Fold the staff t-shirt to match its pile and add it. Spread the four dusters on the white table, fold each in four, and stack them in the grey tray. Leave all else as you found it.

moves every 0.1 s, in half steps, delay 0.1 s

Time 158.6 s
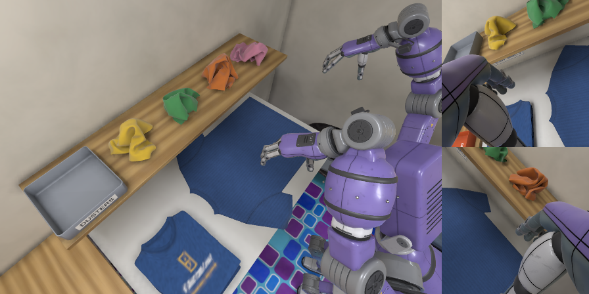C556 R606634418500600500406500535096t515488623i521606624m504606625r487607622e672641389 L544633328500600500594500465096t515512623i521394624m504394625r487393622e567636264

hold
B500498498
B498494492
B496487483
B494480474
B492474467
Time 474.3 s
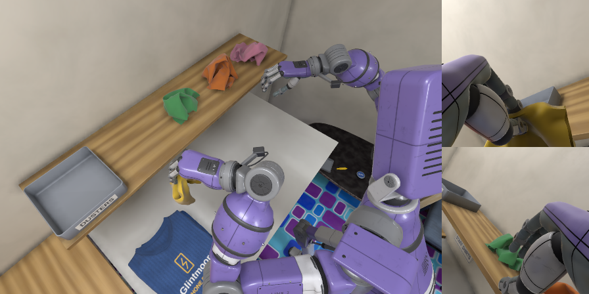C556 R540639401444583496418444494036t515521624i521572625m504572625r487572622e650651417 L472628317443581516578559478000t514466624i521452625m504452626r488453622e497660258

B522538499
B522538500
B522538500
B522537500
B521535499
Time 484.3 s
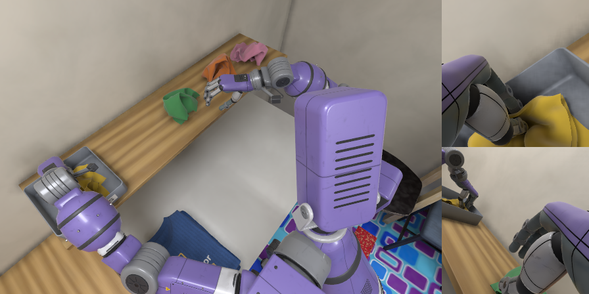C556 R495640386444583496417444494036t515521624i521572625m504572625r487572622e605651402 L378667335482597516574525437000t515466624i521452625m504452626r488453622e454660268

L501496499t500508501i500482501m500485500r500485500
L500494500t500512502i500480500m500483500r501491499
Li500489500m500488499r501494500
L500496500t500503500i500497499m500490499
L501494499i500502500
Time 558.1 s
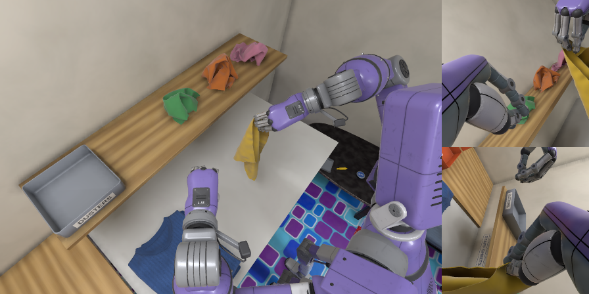C556 R528631356451578539424483438000t514542623i522549625m504548626r489546619e627618395 L492631314498581558502558419000t514449621i526449624m503455623r487449622e499677248

R499500501500508500500 L497506503503484483500t494526504i501484502m498478505r499486501
R497500503500510500500 L496506504503480477500t494531503i501480501m498476503r499485500
R497500503500510500500 L496508504503478475500t498521501i499484500m500484500r500491500
R496500504500510500500 L496510507503478475500t502509500m501492499r501491499
R496500504500512500500 L496510507502478476500t503502500i498497500m502497499r501494500
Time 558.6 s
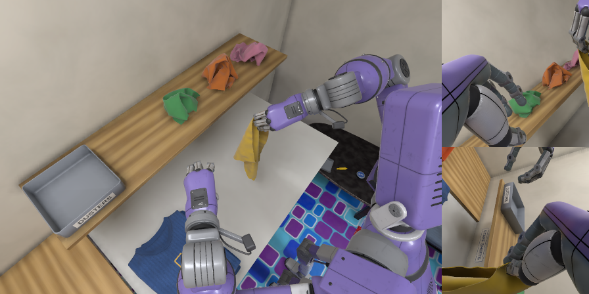C556 R528631357453578542420483443000t514542623i522549625m504548626r489546619e626617395 L491632315503580560523558422031t509478625i527430625m501432627r487434622e500679246

R494498506500512500500 L497510506502480476500t503500500i498500500
R496498507500510500500 L498512507503478475500t502499500i497501500
R496498507501510501500 L497512508503478475500t502499500i497501500
R497500508500512500500 L498514510502478476500
R497500508500512500500 L500514508502478476500
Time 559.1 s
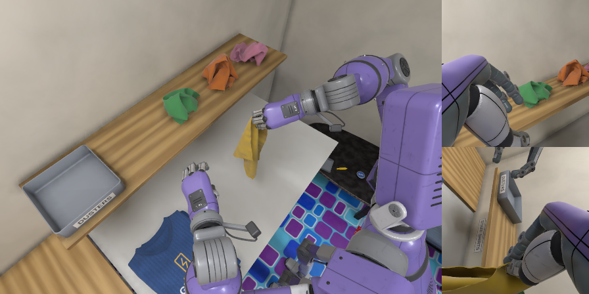C556 R527630358458578547415483451000t514542623i522549625m504548626r489546619e624615393 L491635317508577563550552431035t513479625i523428625m503429626r488428622e501681245

R496500507500510500500 L500516508502478476500t501499500i499500500
R494500508500510500500 L498516510503478475500m501500500
R496498510500512500500 L500518511503478475500t501499500
R496498510500512500500 L500518511503480475500t501499500i499501500
R496498510500510500500 L500518511502480476500e504510516
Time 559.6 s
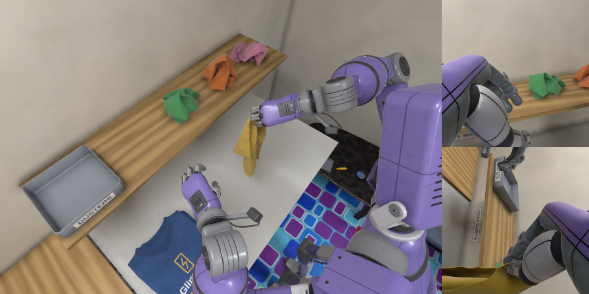C556 R526630361463578551410483460000t514542623i522549625m504548626r489546619e622613392 L491639319512573567573539444034t514478625i522428625m504429626r488428622e502684246

R494500511501510501500 L501518513502478476500
R495500513501510501500 L502518514502478476500
R495500513500512500500 L503520511503478475500e500502497
R495498513500512500500 L503520511503478475500e499496484
R494498511501510499500 L501520513502478476500e499496490
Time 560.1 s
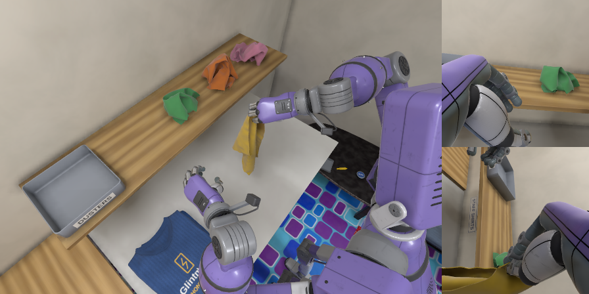C556 R525630364467578554407483468000t514542623i522549625m504548626r489546619e621612391 L491643323515568572589522460033t514478625i521429625m504429626r488428622e503686249

R494498511500510500500 L502520514502478476500e499494493
R494500514500512500500 L504524516502478476500e496492490
R495498515500512500500 L502522514502478476500e495488486
R495498513500510500500 L502522514503480475500e495486489
R495498513500510500500 L502520514503478475500e495484491
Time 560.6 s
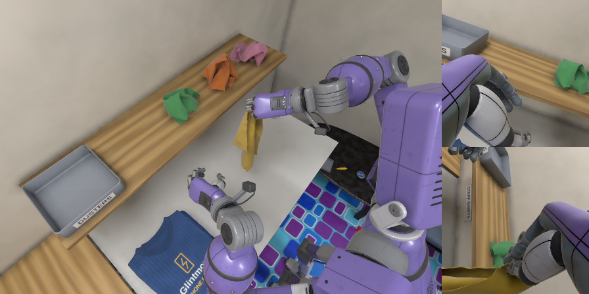C556 R524630367473578557404483478000t514542623i522549625m504548626r489546619e619610390 L492649326514563576598502480033t514478625i521429625m504429626r488428622e502684246

R494500514500510500500 L504522516502478476500e493484496
R494498514500512500500 L504520516503480477500e493484496
R494500514500512500500 L504524516505482479500e496490493
R494498514501516501500 L504524516509492489500e504508490
R495498515501522501500 L505526517511504500500e515526483
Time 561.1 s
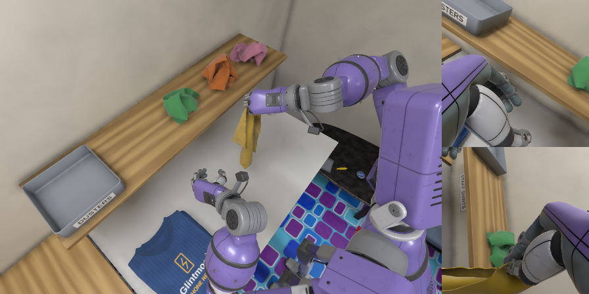C556 R522630371479578559402483487000t514542623i522549625m504548626r489546619e617609388 L493654331513557581598481498033t514478625i521429625m504429626r488428622e501680244

R494500517501524499500 L508530523514510506500
R492496518501524499500 L509528524515512507500
R492498521500524500500e482486481 L513532529514512506500e527552496
R494498522500524500500 L515532530514512506500e530552502
R494500522500524500500 L516534532515510507500
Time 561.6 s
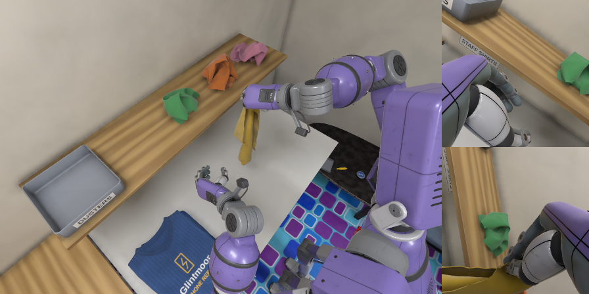C556 R521629376491578562402483507000t514543623i522549625m504548626r489546619e612606385 L495661337517548586598485489033t514478625i521429625m504429626r488428622e506690241

R492498524500524500500 L516536534515510507500
R492498524500524500500 L517538536515510507500
R494496525501524501500 L517536536514510506500
R494498528501524501500 L519538537514510506500
R494498525500522500500 L519538537514510506500
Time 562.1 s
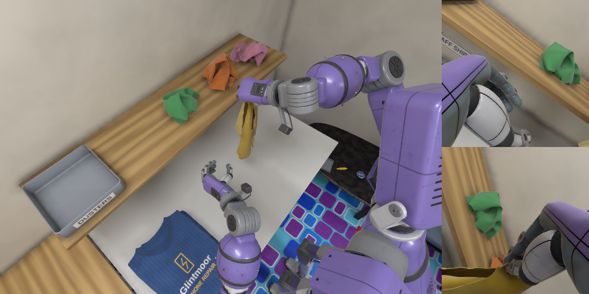C556 R520629382504578563405483528000t514543623i522549625m504548626r489546619e607605381 L499670346523538590597493478033t514478625i521429625m504429626r488428622e514701241

R495498521501518499500 L516532532511508506500
R495498515501514499500 L512522522510506504500
L505512511
hold
hold
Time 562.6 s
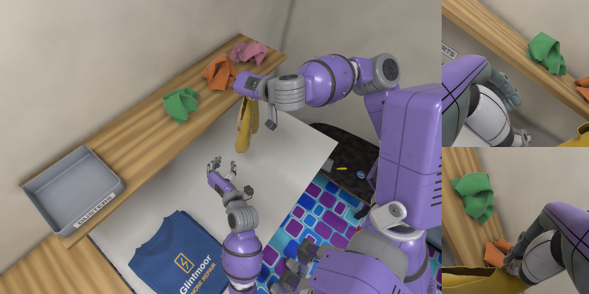C556 R519628387514578562410484541000t514543623i522549625m504548626r489546619e603604378 L503677353527531591596500471033t514478625i521429625m504429626r488428622e520708242

hold
hold
hold
L500498500
hold
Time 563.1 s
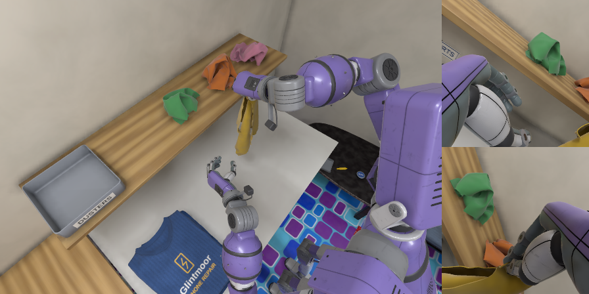C556 R519628387514577562410483541000t514543623i522549625m504548626r489546619e603604378 L503677353527531591596500471033t514478625i521429625m504429626r488428622e520708242

hold
hold
hold
hold
hold
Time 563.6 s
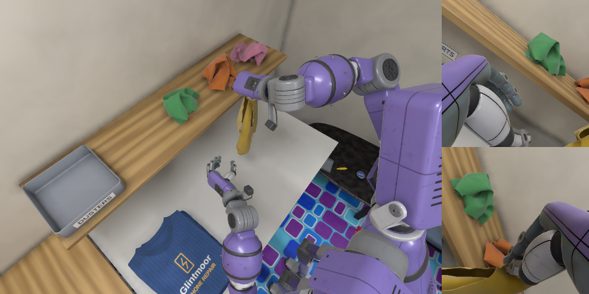C556 R519628387514577562410483541000t514543623i522549625m504548626r489546619e603604378 L503676353527531591596500471033t514478625i521429625m504429626r488428622e520708242

hold
hold
hold
hold
hold
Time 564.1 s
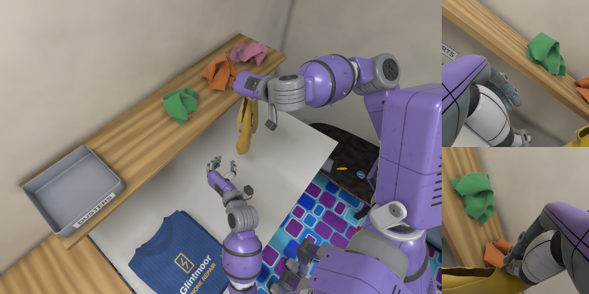C556 R519628387514577562410483541000t514543623i522549625m504548626r489546619e603604378 L503676353527531591596500471033t514478625i521429625m504429626r488428622e520708242

hold
hold
hold
hold
hold
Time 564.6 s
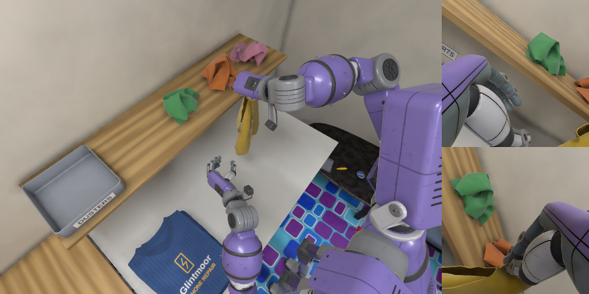C556 R519628387514577562410483541000t514543623i522549625m504548626r489546619e603604378 L503676353527531591596500472033t514478625i521429625m504429626r488428622e520708242

hold
hold
hold
hold
hold
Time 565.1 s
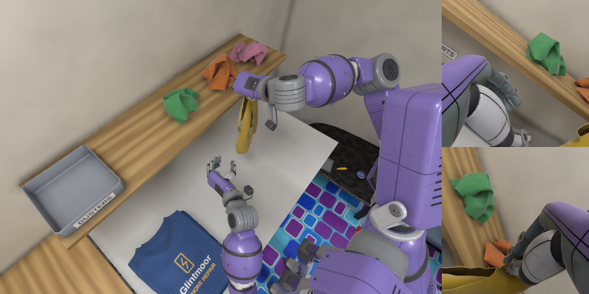C556 R519628387514577562410483541000t514543623i522549625m504548626r489546619e603604378 L503676353527531591596500472033t514478625i521429625m504429626r488428622e520708242

hold
hold
hold
hold
hold
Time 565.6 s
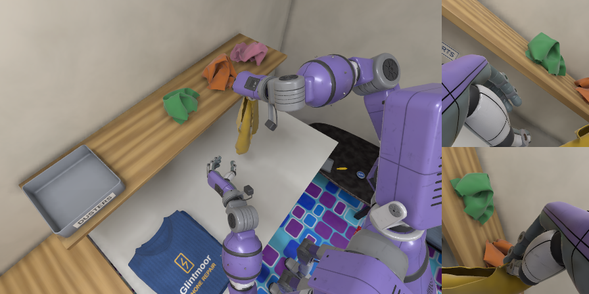C556 R519628387514577562410483541000t514543623i522549625m504548626r489546619e603604378 L503676353527531591596500472033t514478625i521429625m504429626r488428622e520708242

hold
hold
hold
hold
hold
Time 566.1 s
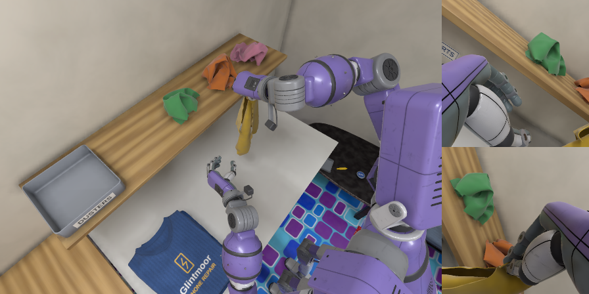C556 R519628387514577562410483541000t514543623i522549625m504548626r489546619e603604378 L503676353527531591596500472033t514478625i521429625m504429626r488428622e520708242

hold
hold
hold
hold
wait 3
L504494510501498501500
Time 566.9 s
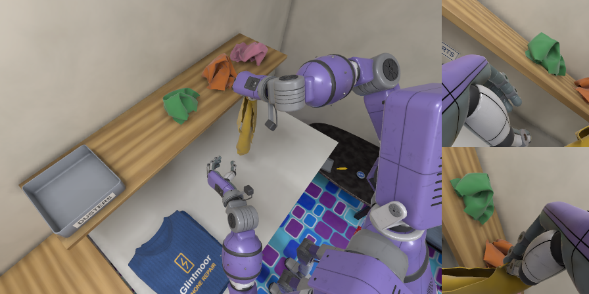C556 R519628387514577562410483541000t514543623i522549625m504548626r489546619e603604378 L503676353527531591596500472033t514478625i521429625m504429626r488428622e520708242

L511488520503494500500
L518480533503490500500
L522476540503488500500
L523474542503486500500
L522478540504486499500e514506570
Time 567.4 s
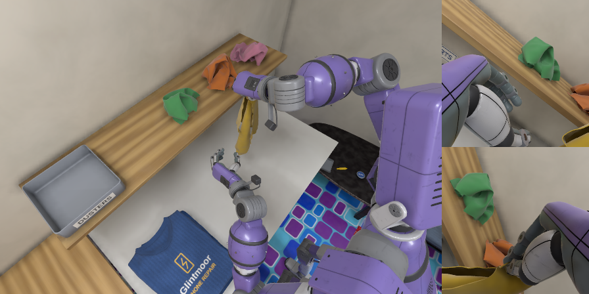C556 R519628387514577562410483541000t514543623i522549625m504548626r489546619e603604378 L507672360520529594598501478033t514478625i521429625m504429626r488428622e522710252

L520482539504486499500e515504563
L516488537503486500500
L513494534503490500500
L511498531
L509500530500498500500
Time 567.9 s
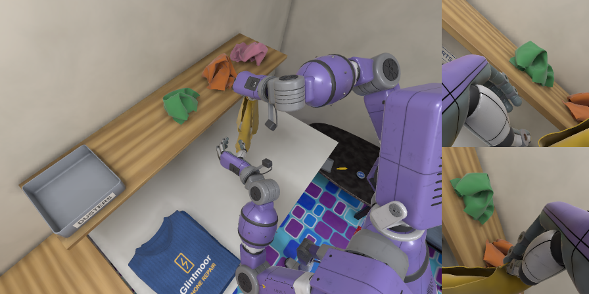C556 R519628387514577562410483541000t514543623i522549625m504548626r489546619e603604378 L511668369510526596599501489033t514478625i521429625m504429626r488428622e526712268

L508502528500498500500
L508502528e498492521
L506500527e490488515
L504500524e487486512
L502500523e488486511
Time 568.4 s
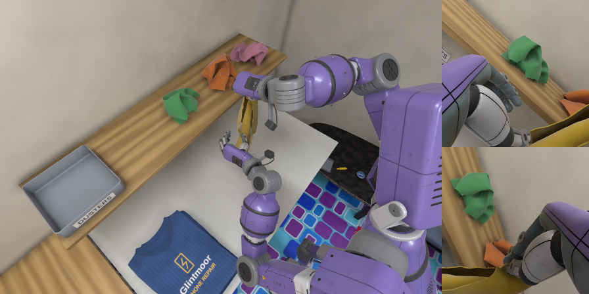C556 R519628387514577562410483541000t514543623i522549625m504548626r489546619e603604378 L512669377510526596599500490033t514478625i521429625m504429626r488428622e527710274

L500502517
L500500511
hold
L500500503
hold
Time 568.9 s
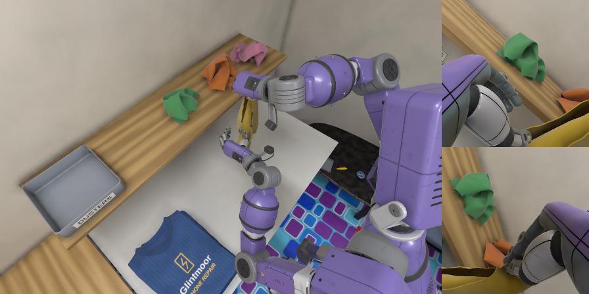C556 R519628387514577562410483541000t514543623i522549625m504548626r489546619e603604378 L513669380510526596599501490033t514478625i521429625m504429626r488428622e525708276

hold
L500502503
L501504507
L504504513e497494506
L505504517e491490505
L502504517e489488505
